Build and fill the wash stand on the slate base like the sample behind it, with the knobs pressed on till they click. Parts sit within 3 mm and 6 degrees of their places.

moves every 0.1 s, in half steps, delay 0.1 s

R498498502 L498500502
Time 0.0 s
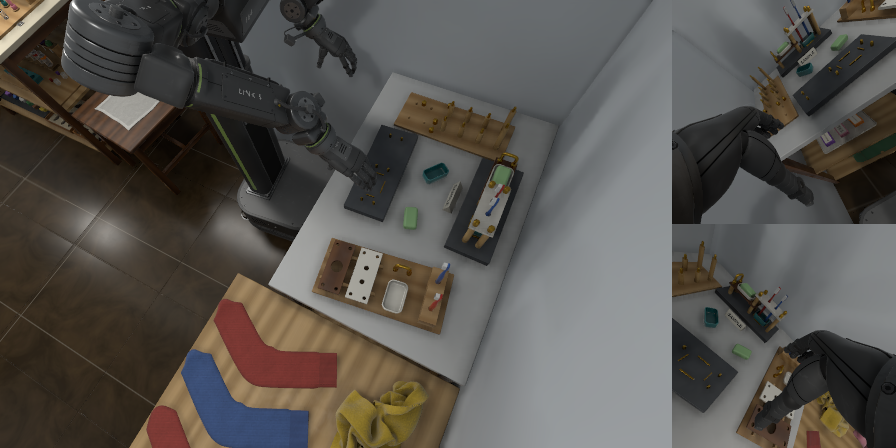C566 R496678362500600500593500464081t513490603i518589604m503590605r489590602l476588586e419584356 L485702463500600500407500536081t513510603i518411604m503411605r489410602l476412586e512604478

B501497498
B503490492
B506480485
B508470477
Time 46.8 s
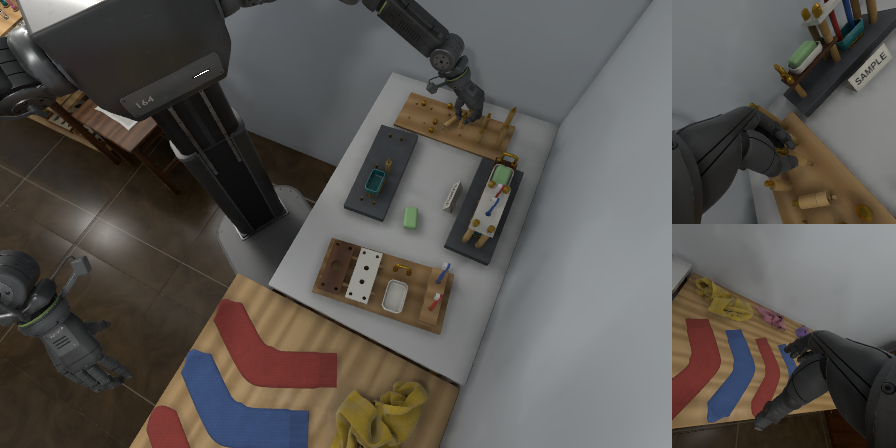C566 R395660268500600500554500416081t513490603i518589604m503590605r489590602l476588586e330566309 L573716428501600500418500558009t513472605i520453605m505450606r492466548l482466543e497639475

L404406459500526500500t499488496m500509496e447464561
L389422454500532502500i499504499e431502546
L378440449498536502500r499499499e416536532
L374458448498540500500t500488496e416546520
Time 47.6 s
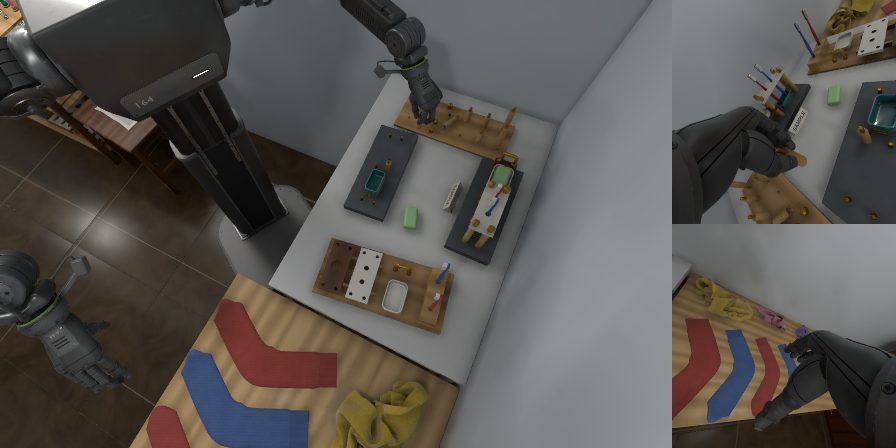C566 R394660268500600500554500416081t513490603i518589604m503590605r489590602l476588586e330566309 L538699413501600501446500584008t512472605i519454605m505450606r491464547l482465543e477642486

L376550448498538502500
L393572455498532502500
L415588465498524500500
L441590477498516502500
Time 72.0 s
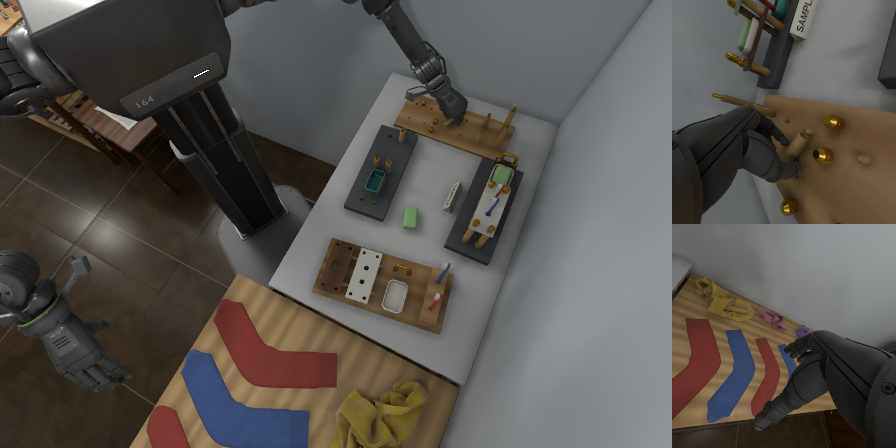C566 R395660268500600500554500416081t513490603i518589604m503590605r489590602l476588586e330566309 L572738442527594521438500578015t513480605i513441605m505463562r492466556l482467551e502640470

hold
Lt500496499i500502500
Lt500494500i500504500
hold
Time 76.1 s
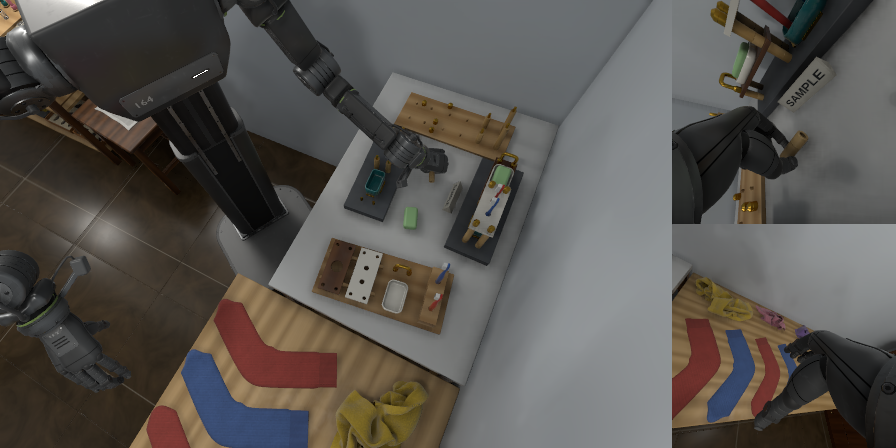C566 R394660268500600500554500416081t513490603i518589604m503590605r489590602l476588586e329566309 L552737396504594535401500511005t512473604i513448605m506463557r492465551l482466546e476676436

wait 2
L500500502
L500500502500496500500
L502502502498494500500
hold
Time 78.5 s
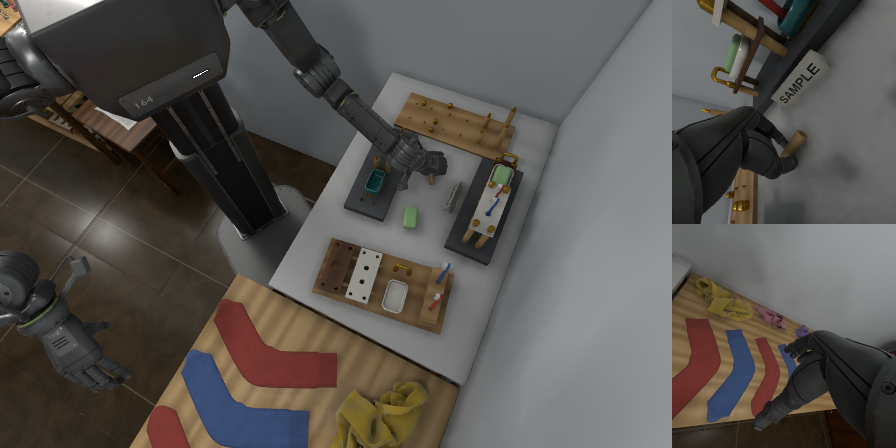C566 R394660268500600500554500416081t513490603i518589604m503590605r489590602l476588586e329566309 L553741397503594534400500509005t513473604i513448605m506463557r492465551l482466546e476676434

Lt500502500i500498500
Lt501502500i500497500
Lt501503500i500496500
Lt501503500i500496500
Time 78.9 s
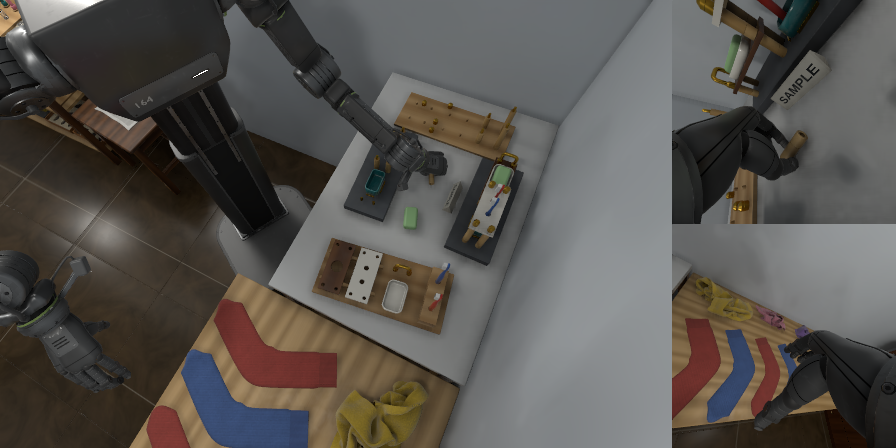C566 R394660268500600500554500416081t513490603i518589604m503590605r489590602l476588586e329566309 L553741397503594534400500509008t513475604i513446605m506463557r492465551l482466546e476676434

Lt501503500i500497500
Li500498500
Lt500503500
hold
L498498502
L498490502t500499500m500500505r500501505l500501504
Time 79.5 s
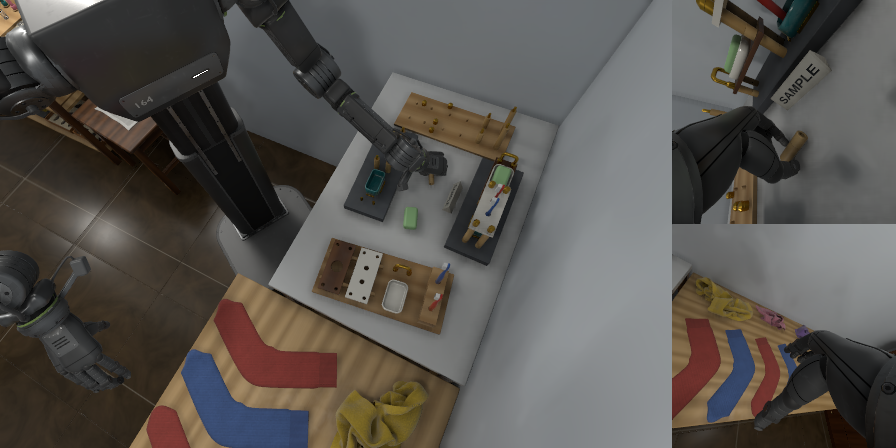C566 R394660268500600500554500416081t513490603i518589604m503590605r489590602l476588586e329566309 L553741396503594534400500509013t513479604i513442605m506463557r492465551l482466546e476676434

L498480502t500494499i500505499m500500503r500501503l500501503
L500460502t500493499i500506499m499500500r500500499l501500500
L501442504498500500500t500502501i500499501m500500502r500500502l500500501
L499438508488498500500m500500502r500500502
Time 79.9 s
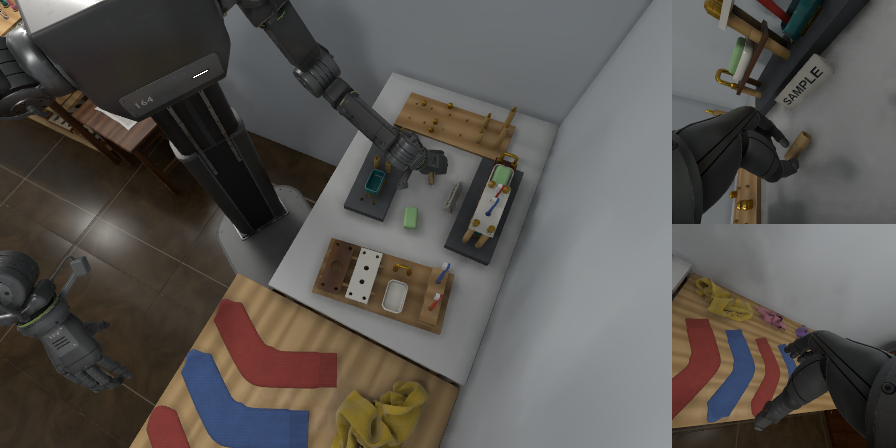C566 R394660268500600500554500416081t513490603i518589604m503590605r489590602l476588586e329566309 L552738396503594534400500509008t513475603i513446604m505463560r492466553l482467548e475676435

L500448514476498502500r500500502
L501464520466498502500i500498500m500500501r500500501
L502476522458498503500t500501500
L502486524454498502500
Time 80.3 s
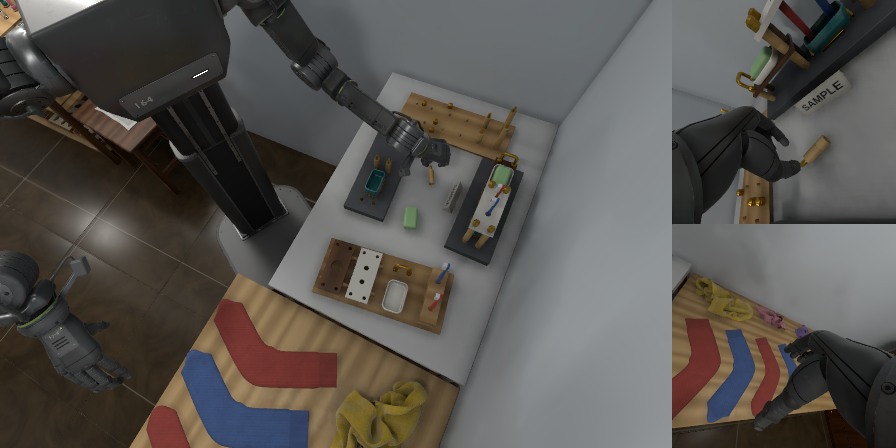C566 R394660268500600500554500416081t513490603i518589604m503590605r489590602l476588586e329566309 L553729398502597524400500508014t513479605i513442606m505464562r492466555l482467550e473675441

L500492524450498502500
L500498524450498502500
L500500522450498502500
L502504522450498502500
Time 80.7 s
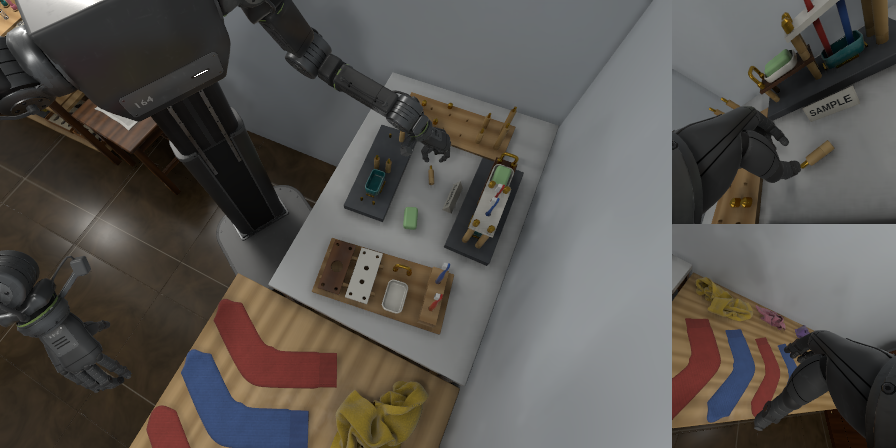C566 R394660268500600500554500416081t513490603i518589604m503590605r489590602l476588586e329566309 L553727401500600496400501507014t513479605i513441606m505464562r492466556l482467550e469674449

L501508520450498504500
L501512518452498504500
L499516516456500503500
L500520510464498502500
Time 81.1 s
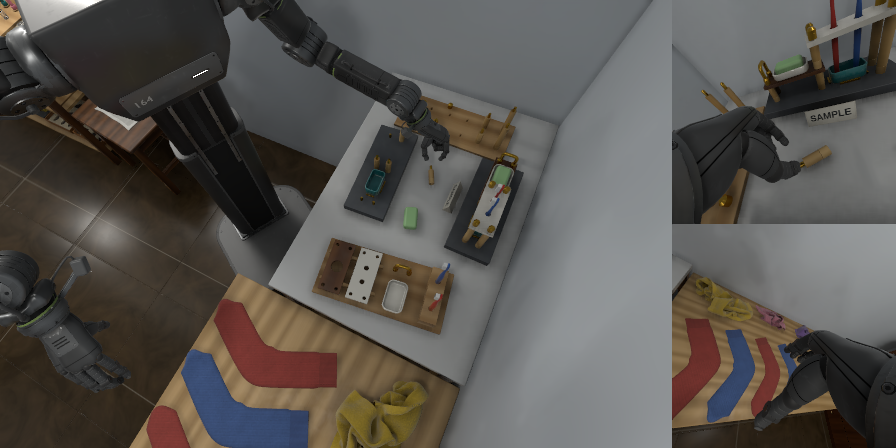C566 R394660268500600500554500416081t513490603i518589604m503590605r489590602l476588586e330566309 L553728403498595468400500506015t513479605i513441606m505464562r492466556l482467550e468671457

L500524502472498501500
L500522498482498501500
L499516496
L499510496
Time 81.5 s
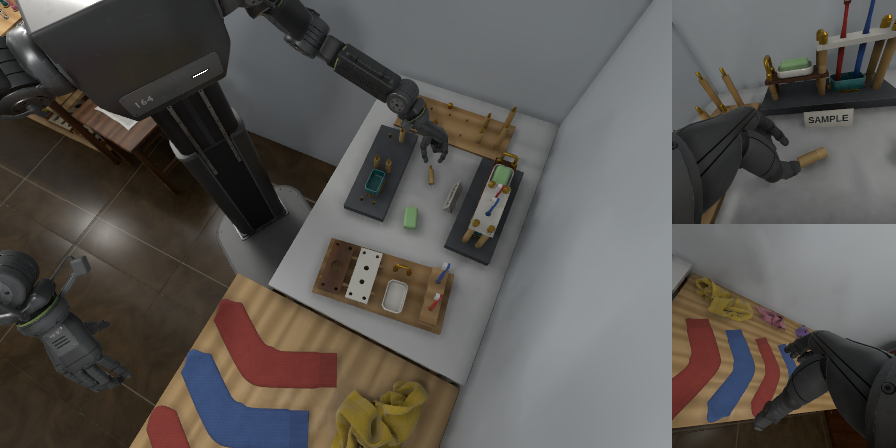C566 R394660268500600500554500416081t513490603i518589604m503590605r489590602l476588586e330566309 L553732403498587451400500505015t513479605i513441606m505464562r492466556l482467550e469669460

hold
hold
hold
L497506496500502500500
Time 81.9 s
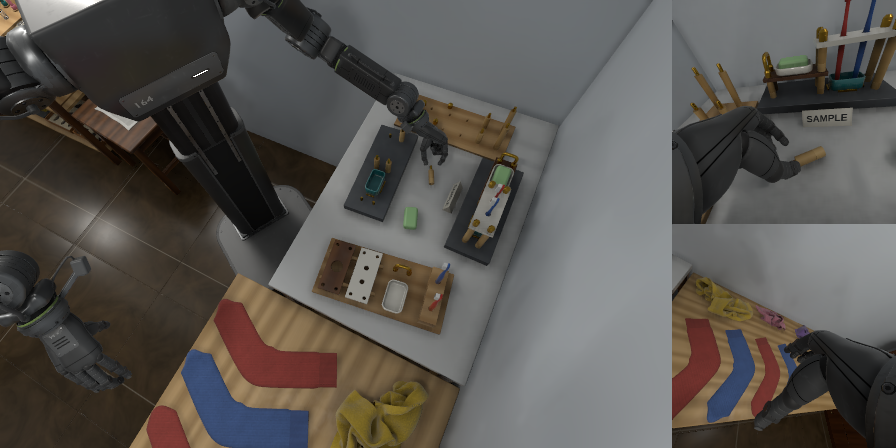C566 R394660268500600500554500416081t513490603i518589604m503590605r489590602l476588586e330566309 L553733402497587450400500505015t513479605i513441606m505464562r492466556l482467550e470669460

L494514491
L495524485500502498500
L497532480
L499532480
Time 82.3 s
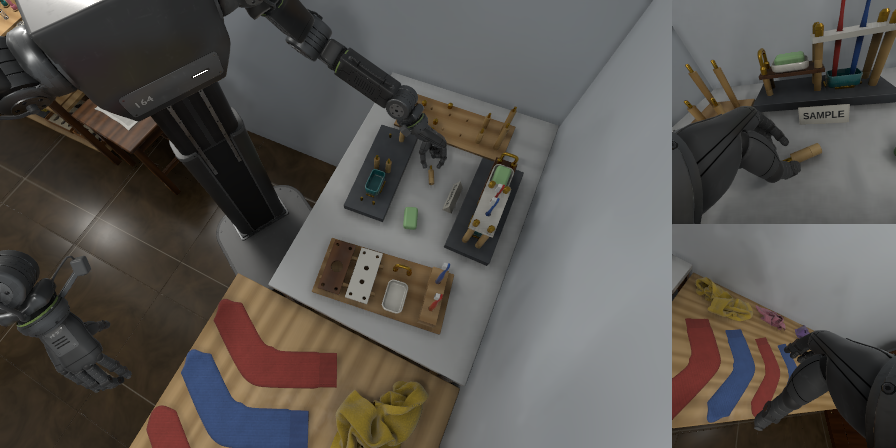C566 R394660268500600500554500416081t513490603i518589604m503590605r489590602l476588586e330566309 L552736400497587450400500506015t513479605i513441606m505464562r492466556l482467550e471669459

L497528484
L498518490
hold
hold
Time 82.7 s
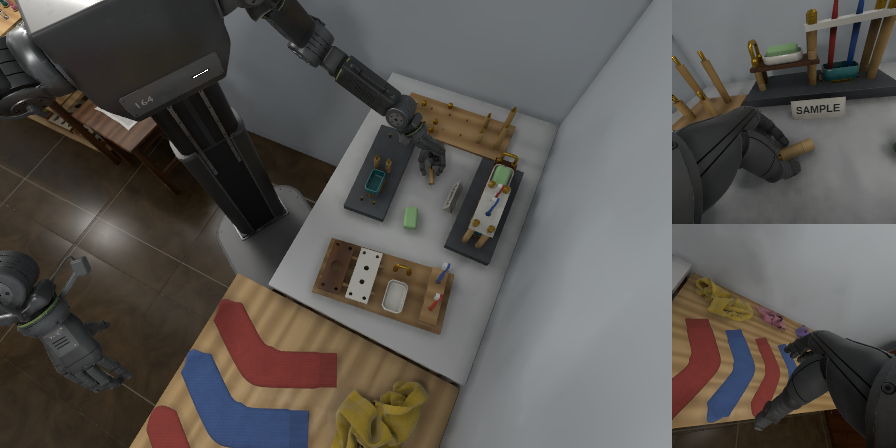C566 R394660268500600500554500416081t513490603i518589604m503590605r489590602l476588586e330566309 L552741398498587450400501506015t513479605i513441606m505464562r492466556l482467550e472671455

Lt500497500i500503500
Lt500495500i500506500
hold
Lt499495500i500506500
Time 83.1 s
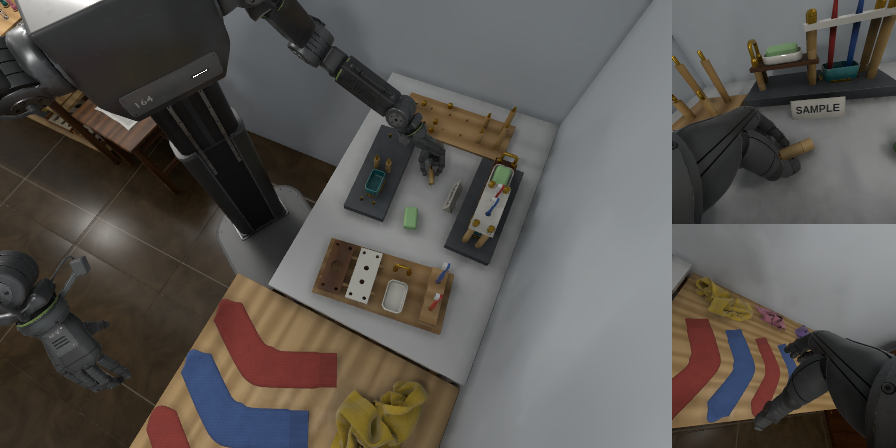C566 R394660268500600500554500416081t513490603i518589604m503590605r489590602l476588586e330566309 L552741398498587450400501506010t514477605i513445606m505464562r492466556l482467550e472671455

Lt499495500i500506500
Lt499495500i501506500
Lt499497499i500504499
Lt499492497i501508497m500500499r500500498l500500499
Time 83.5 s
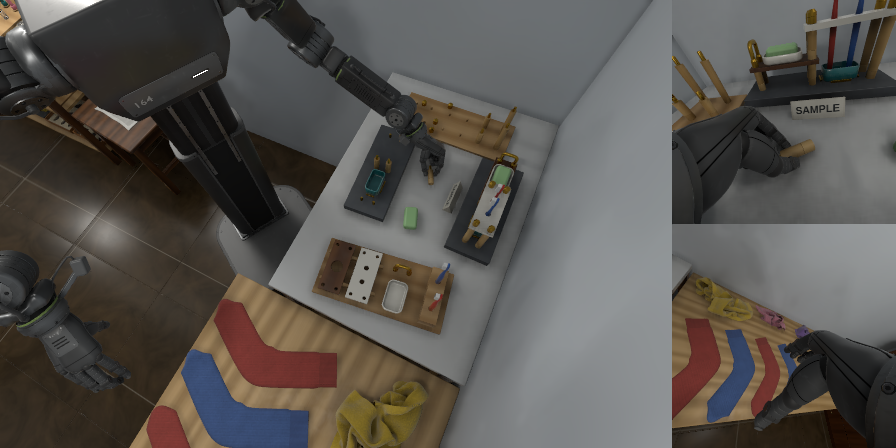C566 R394660268500600500554500416081t513490603i518589604m503590605r489590602l476588586e330566309 L552741398498587450400501506006t514474605i513449606m505464562r492466556l482467550e472671455

Lt499490496i501509496m500500497l501500498
Lt500489497i502509497r500500497
Lt499491498i501508498m500500497l501500498
Lt500494499i501505499m500500497r500500498l500500498
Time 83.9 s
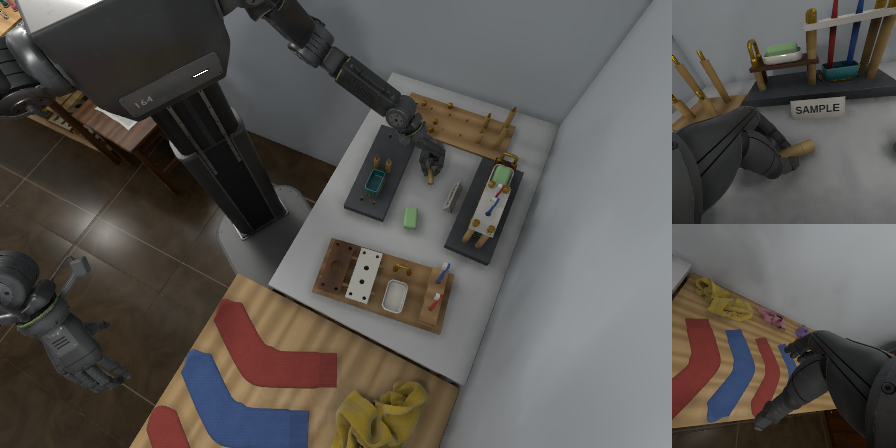C566 R394660268500600500554500416081t513490603i518589604m503590605r489590602l476588586e330566309 L552741397498587450400501506005t514474604i513450606m505464560r492466553l483467548e472671455

Lr500500498
Li501506498r500499498l500499499
hold
L498494500
L498484500
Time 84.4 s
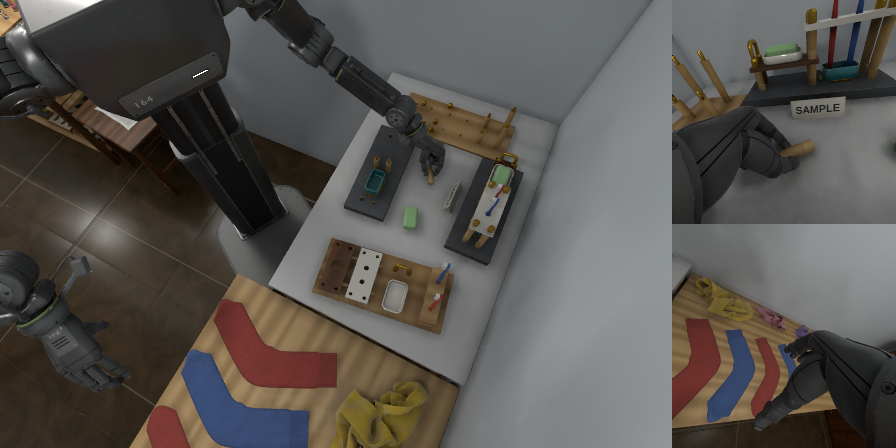C566 R394660268500600500554500416081t513490603i518589604m503590605r489590602l476588586e330566309 L552741398498587450400501506005t514474605i513450606m506463557r492465551l482466546e472671455

L500462502
L500434502
L497404505506504497500
L489380510515508493500
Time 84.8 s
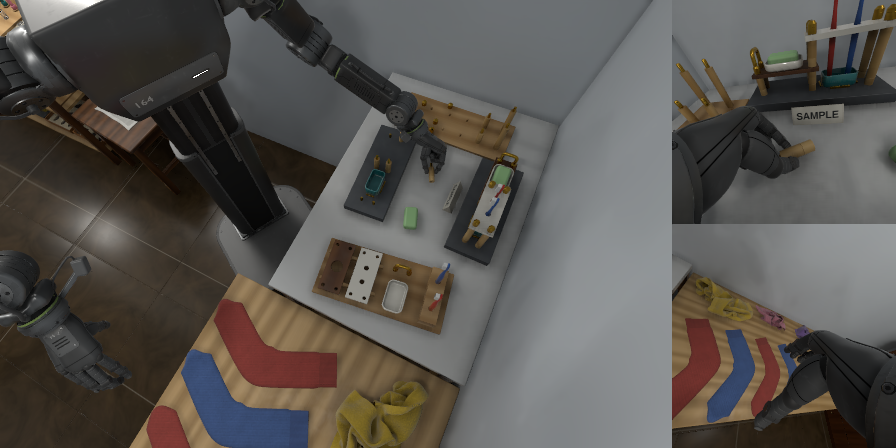C566 R395660268500600500554500416081t513490603i518589604m503590605r489590602l476588586e330566309 L552736397498587450400501506005t513474605i513450606m506463557r492465551l482466546e470671456

L481374517526512488500
L473386523534514482500t500492498i501507498
L468406528539516481500t500491498i501508498m500500499l500500499e483476545
L466428530541518479500t500490497i501509497m500499498r499499499
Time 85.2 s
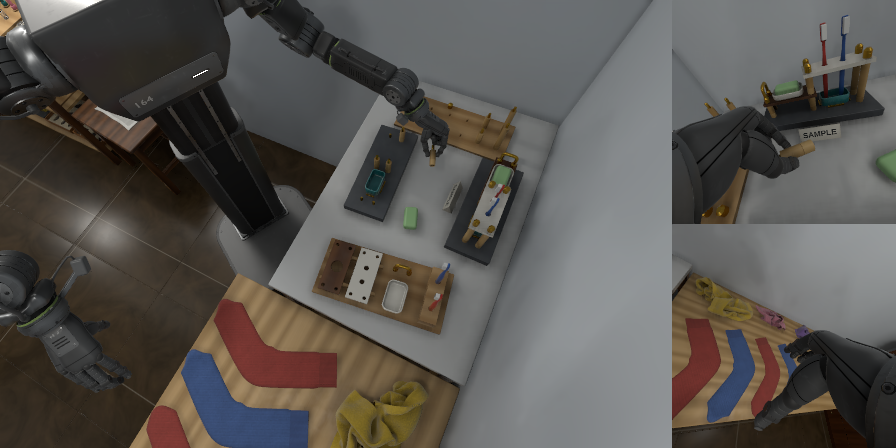C566 R394660268500600500554500416081t513490603i518589604m503590605r489590602l476588586e330566309 L550716400500592461401505512005t513474605i513450606m506463557r492465551l482466546e465669462

L466446530541520481500t501490497i502510497r499499498l500500499
L466460528541520481500i502510497m500499498l500499499
L468468526541518481500r500499498l500499499
L468474526541518479500
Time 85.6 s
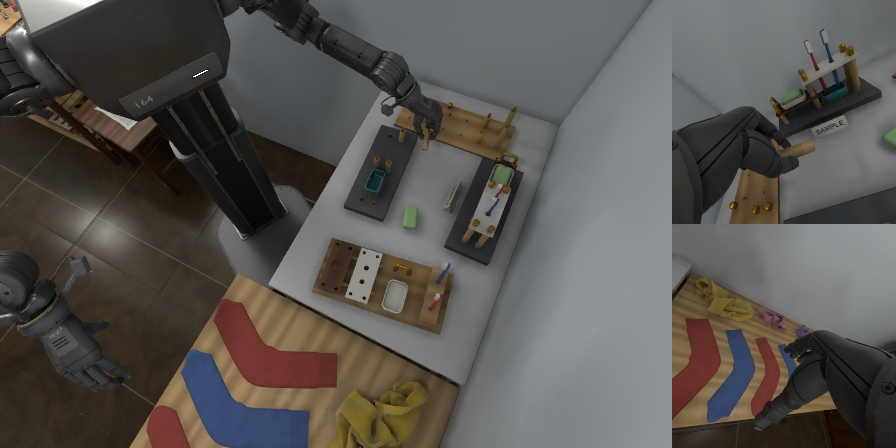C566 R394660268500600500554500416081t513490603i518589604m503590605r489590602l476588586e330566309 L545706406509598484404513524005t513473605i514450606m506462555r491465549l482466545e463664469

L468480526541518479500
L468486528541518479500t501493498i501508497
L468490526541518481500t501495499i500506498m500501501r500501501l501501501
L470494527541518481500m500501502r500501502
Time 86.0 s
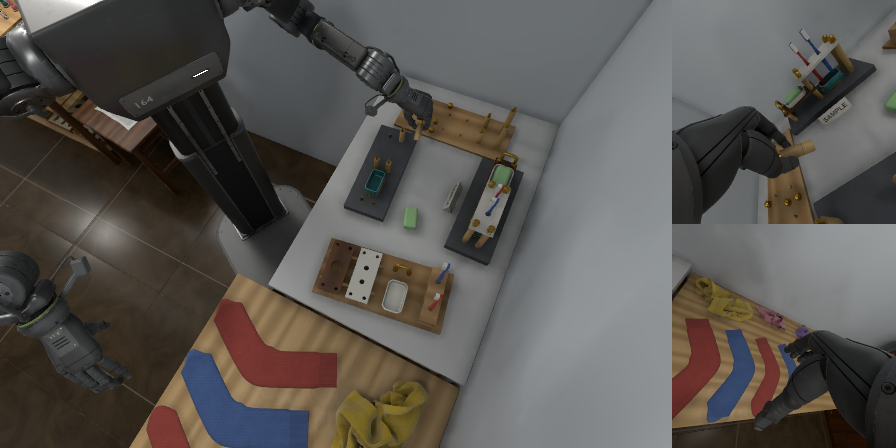C566 R394660268500600500554500416081t513490603i518589604m503590605r489590602l476588586e330566309 L540702410521598506409517538005t513473605i514450606m506462554r491464548l482465544e460662473

L470498525541518481500t501494498
L470500527543518479500l500500501
L468504528543518479500
L466508528541518479500
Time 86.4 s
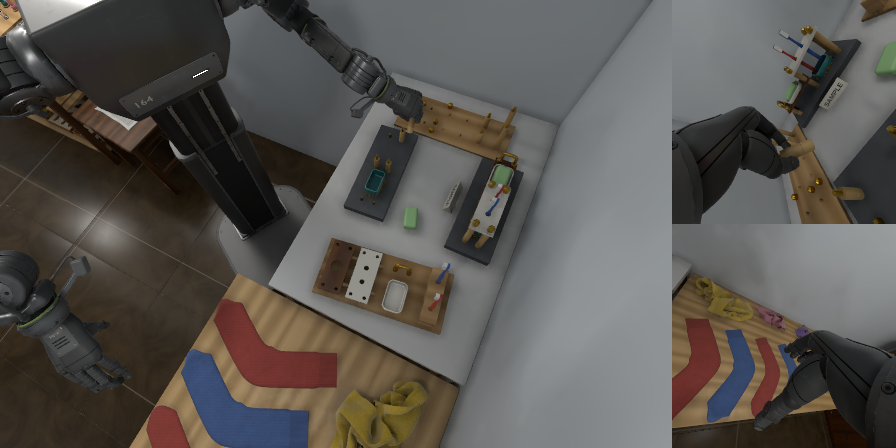C566 R394660268500600500554500416081t513490603i518589604m503590605r489590602l476588586e330566309 L535701415534590527416516551005t514474605i513450606m506463556r492465550l482466545e456660476

L466516528541518481500e474484516
L466522530541518481500
L465532532541518481500
L465544534541518481500
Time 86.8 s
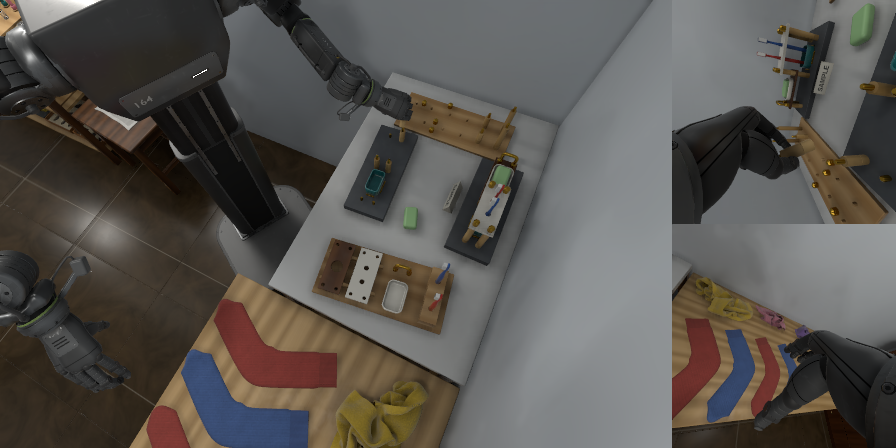C566 R394660268500600500554500416081t513490603i518589604m503590605r489590602l476588586e330566309 L530703420548577543424512563005t514474604i513450606m506463556r491465550l482466545e451657478

L465562532539516481500
L468580530537516482500
L475586522530514485500e478520479
L484580513521510490500e492520479
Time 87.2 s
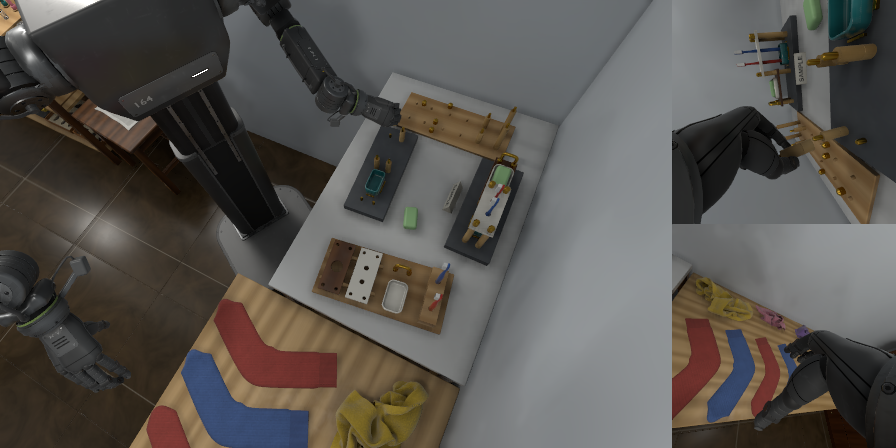C566 R394660268500600500554500416081t513490603i518589604m503590605r489590602l476588586e330566309 L525712426560559554431504572005t514474604i513450606m506463556r491465550l482466546e445658478

L493560507511506494500
L496538503t500493498i501507498m500500501r500500501
L500520502t500492498i501508498
Lt500494499i501506499
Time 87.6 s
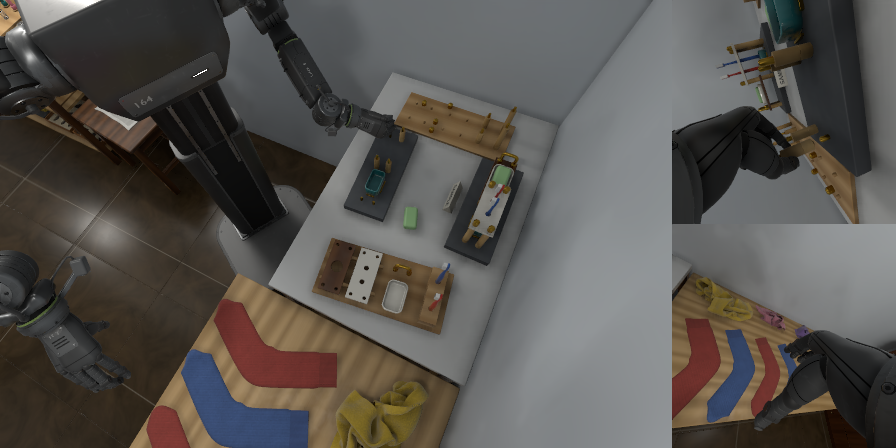C566 R394660268500600500554500416081t513490603i518589604m503590605r489590602l476588586e330566309 L523723428566550556435500576005t514474604i513450606m506463556r491465550l482466546e444661474

Li501506498
L498500502
hold
hold
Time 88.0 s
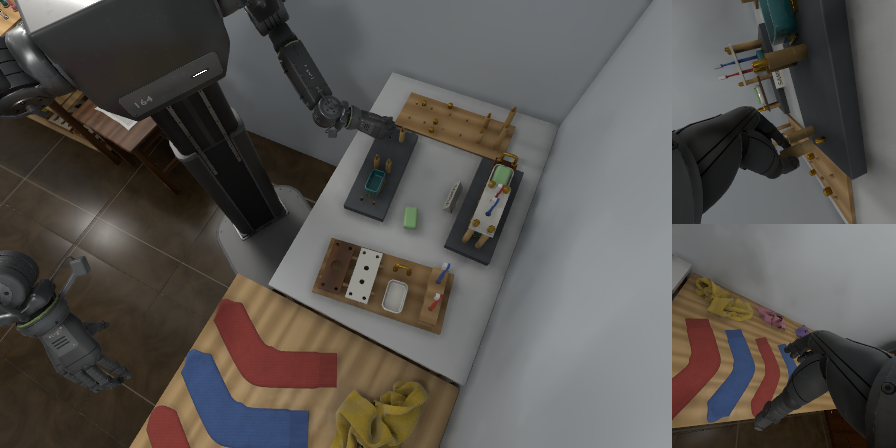C566 R394660268500600500554500416081t513490603i518589604m503590605r489590602l476588586e330566309 L523724428566550556435500576005t514474605i513450606m506463557r492465551l482466546e444661474

L500500502
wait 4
L500502500500500502500
L502504500503500504500
L502506500
L502508502
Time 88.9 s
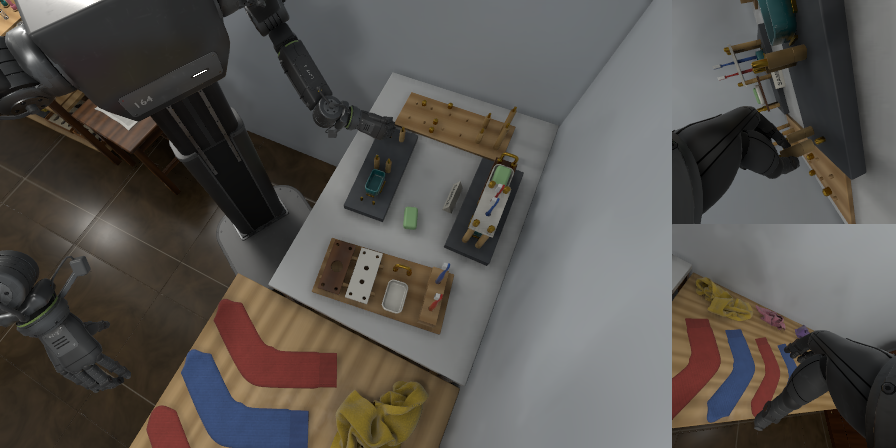C566 R394660268500600500554500416081t513490603i518589604m503590605r489590602l476588586e330566309 L523724427565551557435499576005t514474605i513450606m506463557r492465551l482466546e444661474

L500510502500500502500
L500512502
L500512500
L500512500
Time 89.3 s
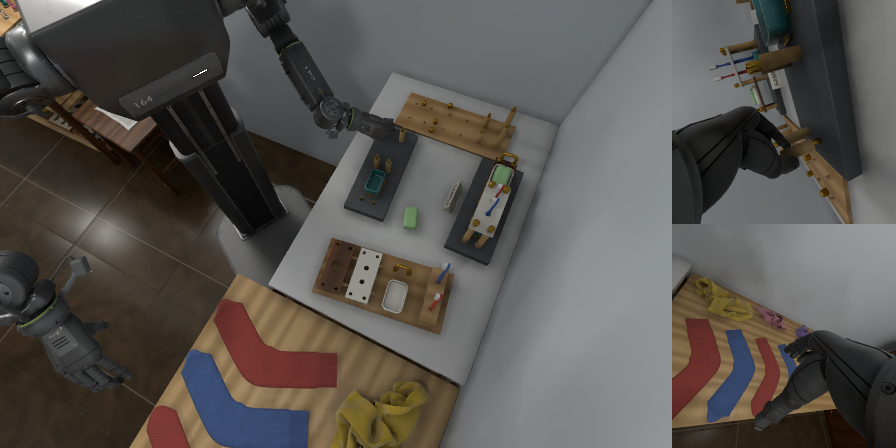C566 R394660268500600500554500416081t513490603i518589604m503590605r489590602l476588586e330566309 L524726428564551557435498576005t514474605i513450606m506463557r492465551l482466546e445662473

L498512502
L498512502
L498512502
L500510502
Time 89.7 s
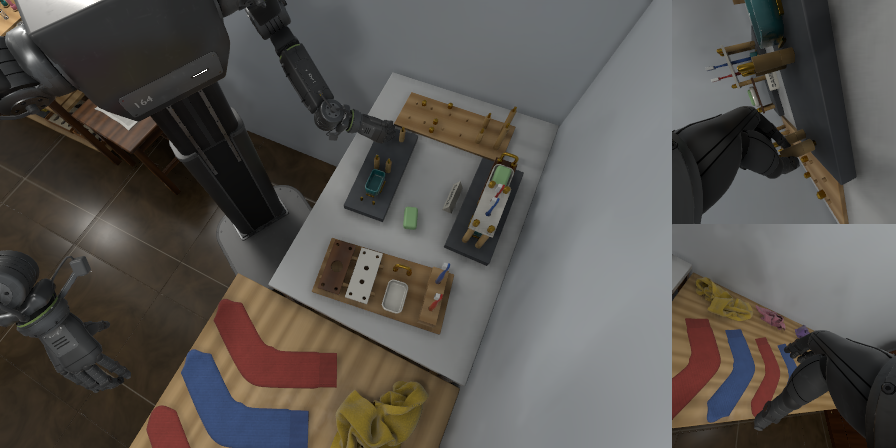C566 R394660268500600500554500416081t513490603i518589604m503590605r489590602l476588586e330566309 L524728427564551557435498576005t514474605i513450606m506463557r492465551l482466546e445663472

L500508502
hold
hold
hold
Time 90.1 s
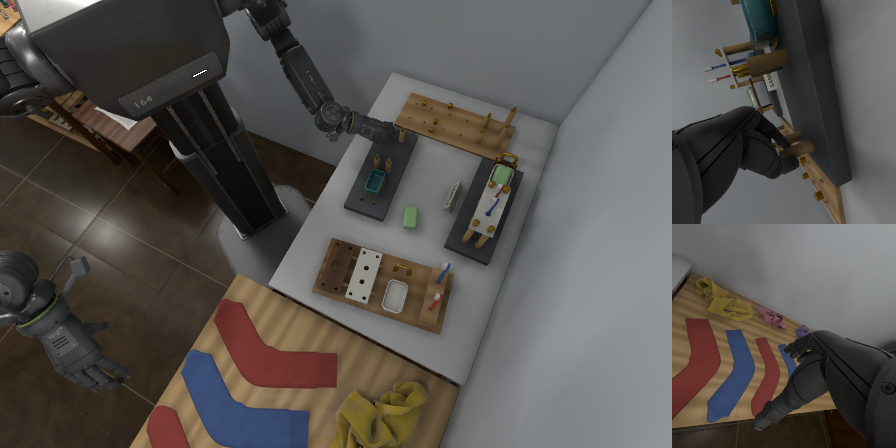C566 R394660268500600500554500416081t513490603i518589604m503590605r489590602l476588586e330566309 L524729427565551557435498576005t513474605i513450606m506463557r492465551l482466546e445663471

L500500502i501505499
L500498502t500498500i500502500
Lt500501500i500499500
L500496502t500502500
L500488502t500502500i500498500
L500476502t500502500i499497500
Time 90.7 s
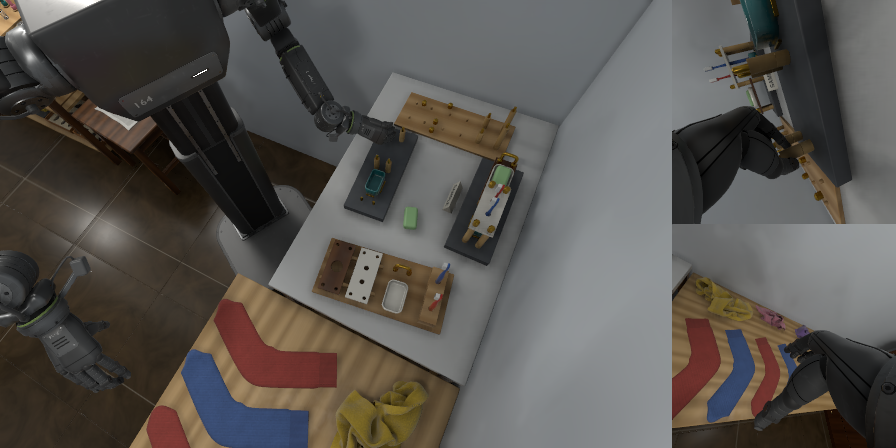C566 R394660268500600500554500416081t513490603i518589604m503590605r489590602l476588586e330566309 L524729427564551557435498576007t513476605i513448606m506463557r492465551l482466546e445663472

L500458502t500505500i499494500m500500501r500500501l500500501
L501442504t500503500m500500502r500500502l500501502
L504436512l501501502
L510436523m500500502r500500502l501501502
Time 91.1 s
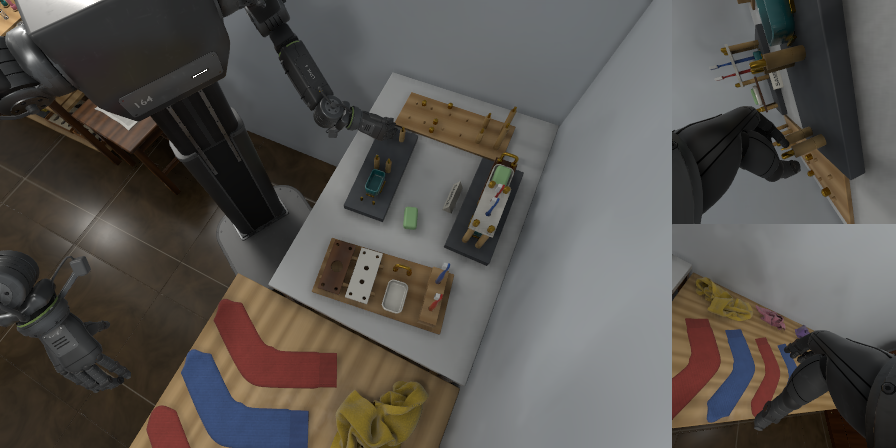C566 R394660268500600500554500416081t513490603i518589604m503590605r489590602l476588586e330566309 L524723427564551557435498576014t513479605i512443606m506463558r492465552l482466547e444661474

L518434537l501501502e511458545
L524434545m500500502r500500501e514450548
L521446543t500506500i500494500r500500501l500500501e513456540
L515464532t500511500i500489500m499500502e507468527
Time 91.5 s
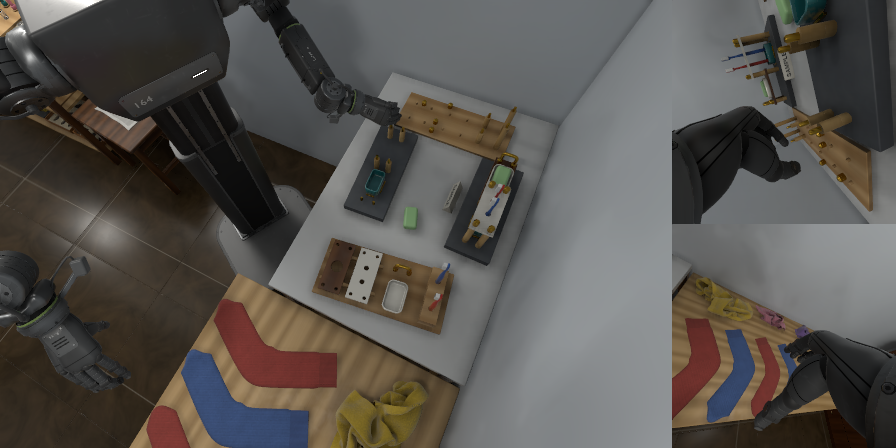C566 R394660268500600500554500416081t513490603i518589604m503590605r489590602l476588586e330566309 L526712432564551557435498576015t512480605i512442606m506463560r492465554l482468549e445654481

L509482519t500516499i500484499r500501501
Lt500517499i500483499m500500501
Lt500518499i500483499
Lt501515499i501486499
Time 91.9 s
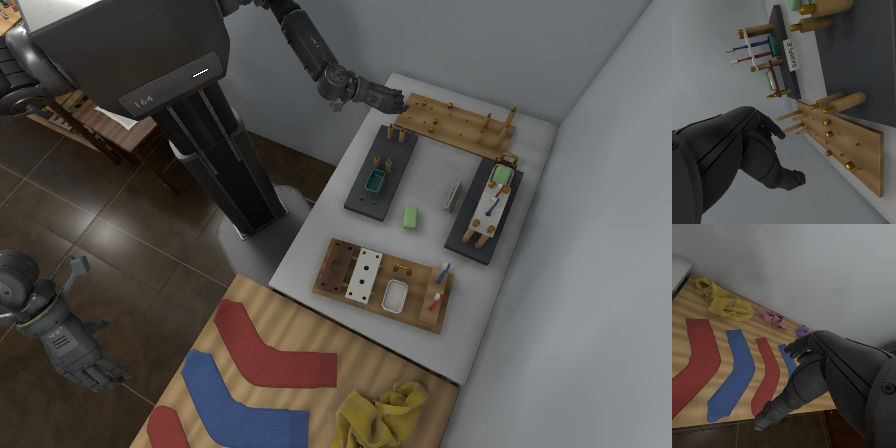C566 R394660268500600500554500416081t513490603i518589604m503590605r489590602l476588586e330566309 L528707436564551557435498576039t512495604i512425605m505463562r492466555l482467550e447650484

Lt500510499r500500501
Lt500504499
hold
hold
hold
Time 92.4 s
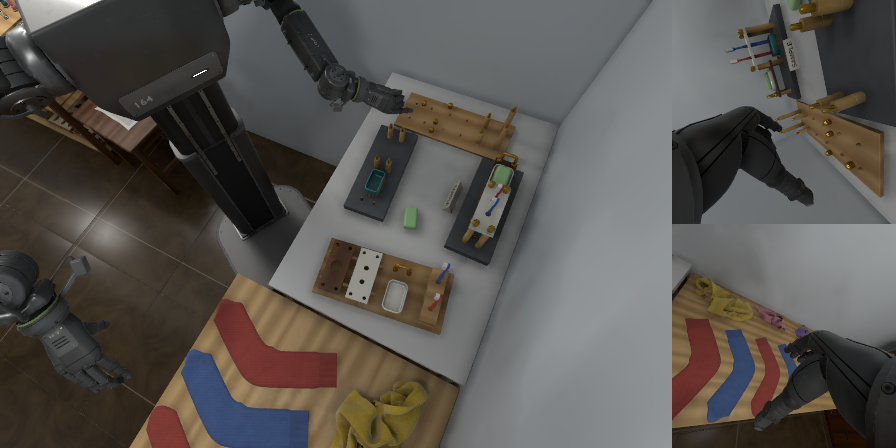C566 R394660268500600500554500416081t513490603i518589604m503590605r489590602l476588586e330566309 L528707436564551557435498576060t513510603i513413604m505463562r492466556l482467550e446650484

hold
Lm500500501
Li502498499m499499511
Li505498500m498488530
Li506498500m499462539
Lm501454528
Lm502465511
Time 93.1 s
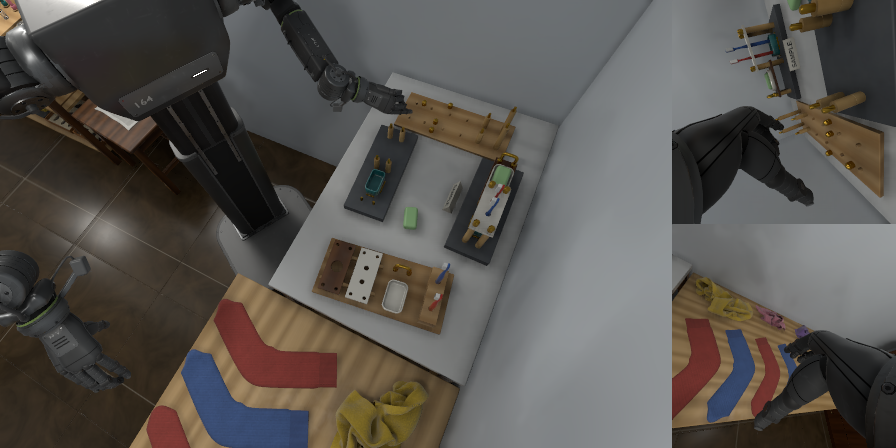C566 R394660268500600500554500416081t513490603i518589604m503590605r489590602l476588586e330566309 L528707436564551557435498576067t513510603i518412605m504451594r492466556l482467550e446650484

Lm501479502
Lm500490500
hold
hold
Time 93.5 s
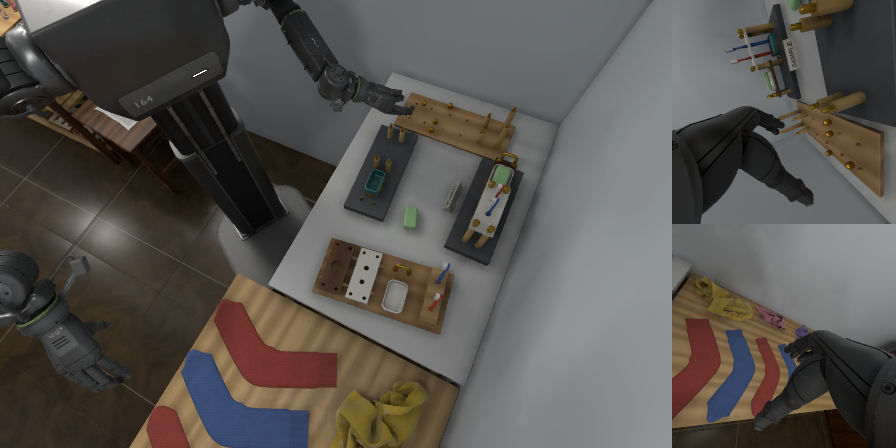C566 R394660268500600500554500416081t513490603i518589604m503590605r489590602l476588586e330566309 L528707436564551557435498576081t513510603i519411604m505412606r492466556l482467550e446650484

L498498498498500500500
L495494493494498503500
L487490472491494506500
L475488445485492509500t500498501m500501500
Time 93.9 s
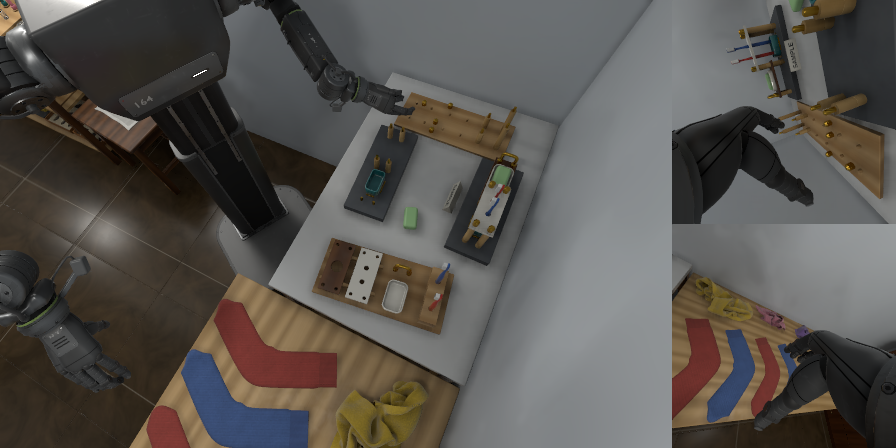C566 R394660268500600500554500416081t513490603i518589604m503590605r489590602l476588586e330566309 L528707436564552556434498575081t513510603i519411604m505410605r492466556l482467550e446650484

L464490415480490511500t500489501i500506501m500507500
L452494392476488516500t500484501i500511501m500512500e490560443
L447498379474486516500t500489500i501513500m500512500e490570427
L444502371473484519500i501511500m500512500e486572413
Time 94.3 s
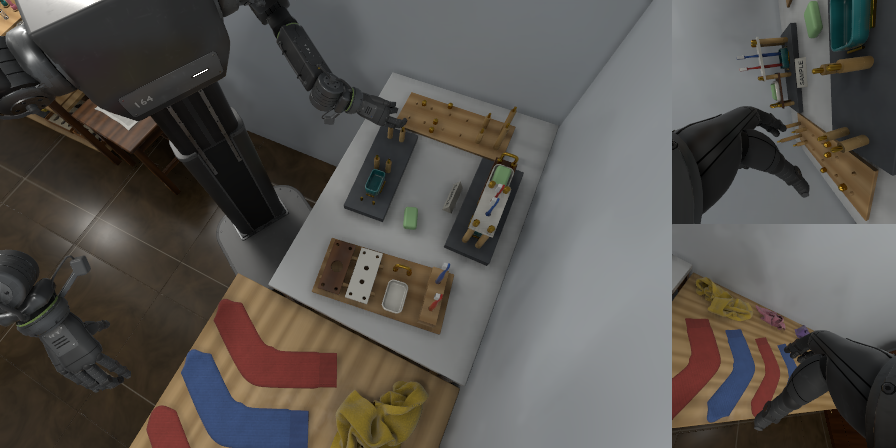C566 R394660268500600500554500416081t513490603i518589604m503590605r489590602l476588586e330566309 L521706421556563554430502571067t512500605i519420606m505419605r492466556l482467550e445657479

L444504371471484519500t500499498i500511500m500512500e480570402
L444508371469484521500t500497498i500512500m500512500e474564395
L444510371467484522500t500491500i500512500m500512500e472556391
L444510373467484522500t500488500m500511500e471548389
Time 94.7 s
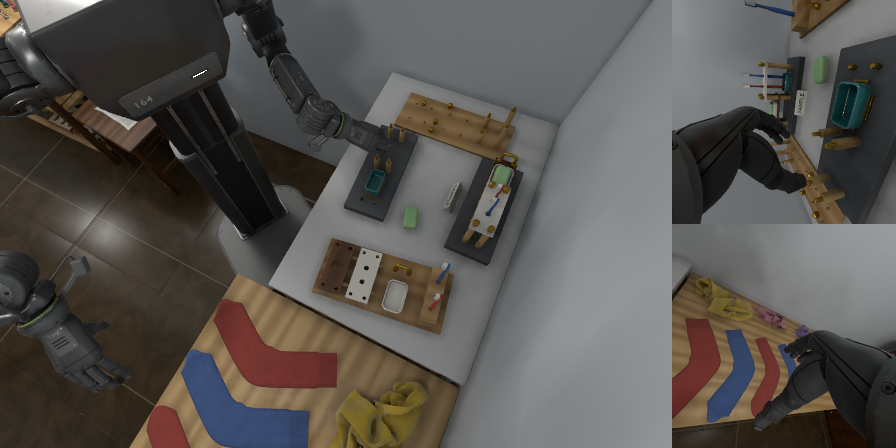C566 R394660268500600500554500416081t513490603i518589604m503590605r489590602l476588586e330566309 L511707399543577547423505563047t512494604i520435605m505434605r492466556l482467550e442669463

L443512374467482520500t500488500i500506500m500505500e476538392
L443514374467482520500t500493500i500501500e492532402
L443516374467482522500i500504499m500503499r500500499e518526414
L445516375467484522500i500501500m500502500r500501500e527522418
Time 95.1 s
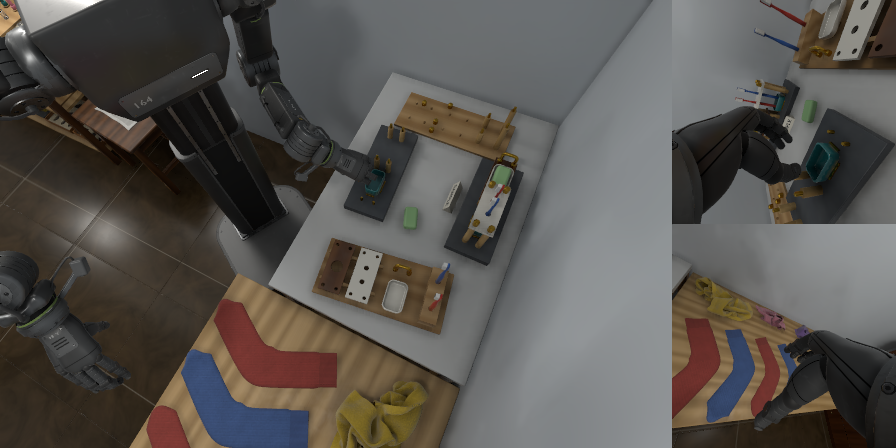C566 R394660268500600500554500416081t513490603i518589604m503590605r489590602l476588586e330566309 L500710374527590533415506552027t512482605i520442605m505442605r492466556l482467550e438677441

L447520377467484522500m501500500e523516419
L445522377469484519500t501494499i499502500m500502500r500500499e510512415
L445526377469484519500t500497500i499500500m500500501r500499500e508506414
L445528377471486519500t500496500i500502500m500502500e515504416
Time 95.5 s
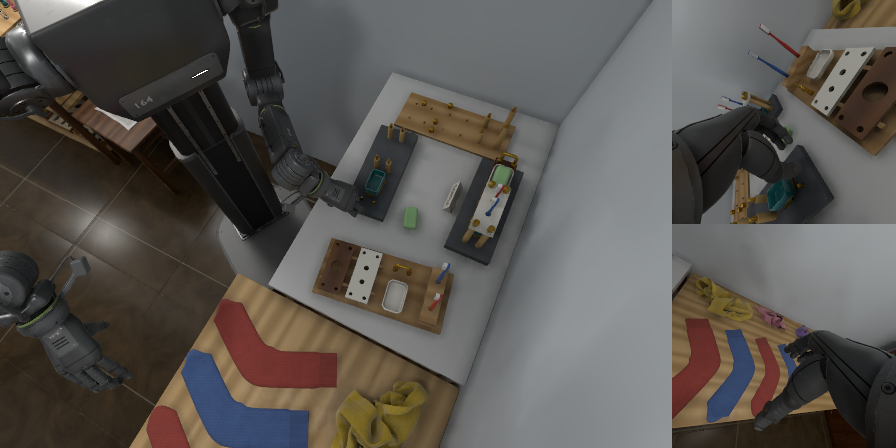C566 R394660268500600500554500416081t513490603i518589604m503590605r489590602l476588586e330566309 L491714355515597520410505544022t513479604i520444605m505444605r492466555l482467550e441679430

L446534381472486517500t500501500i501499500m500499500e530502422
L449540391474488516500t500501500e543500428
L461544413478490514500t500501500i500499500e548498445
L474544443482492511500e545498464
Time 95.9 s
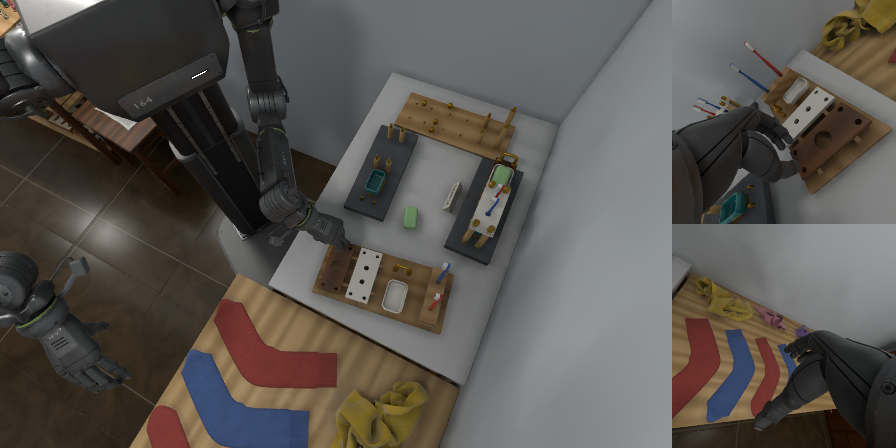C566 R394660268500600500554500416081t513490603i518589604m503590605r489590602l476588586e329566309 L481720334505600506407502536022t513478604i520443605m505443605r492466556l482467550e445680417

L487538470487494508500e537498482
L496528490e529500493
L500516498e520500497
Le512500500
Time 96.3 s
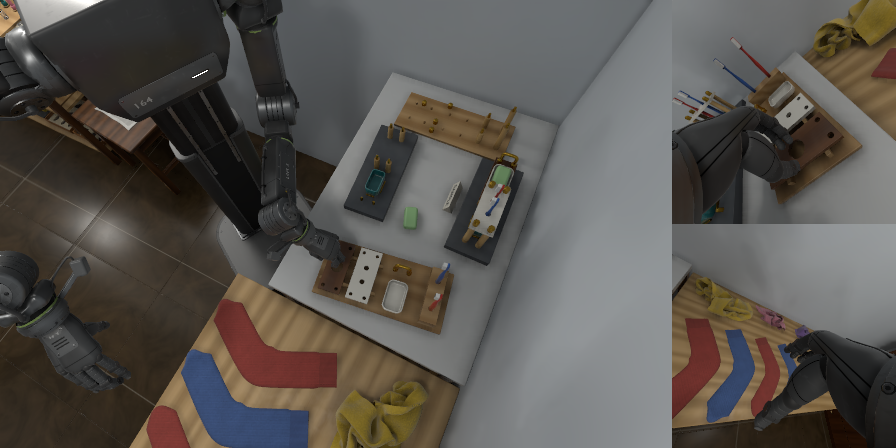C566 R394660268500600500554500416081t513490603i518589604m503590605r489590602l476588586e329566309 L479726327501600500405501533023t513478604i520443605m505443605r492466556l482467550e451679412

hold
hold
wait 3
L503498506
hold
